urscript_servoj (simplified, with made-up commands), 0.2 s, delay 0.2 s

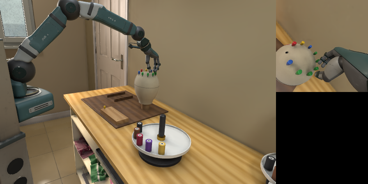R joints 36 34 78 31 -12, 612 -392 1084, -6 -11 -99, 89 -45 0, 24, tips 15 27 124, 24 66 125, 6 65 125. Torso joints 647. Camera -417 -800 1308, 85 42 -32, 45 -89 3
servoj([0.6291, 0.5927, 1.3604, 0.5362, -0.2056])
rq_move(192)
set_thumb([0.015, 0.027, 0.124])
set_index([0.024, 0.066, 0.125])
set_middle([0.006, 0.065, 0.125])
set_torso([0.647])

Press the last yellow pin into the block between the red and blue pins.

servoj([0.6212, 0.3648, 1.6399, 0.4857, -0.1854])
set_thumb([0.015, 0.027, 0.125])
set_index([0.024, 0.067, 0.125])
set_middle([0.006, 0.067, 0.125])
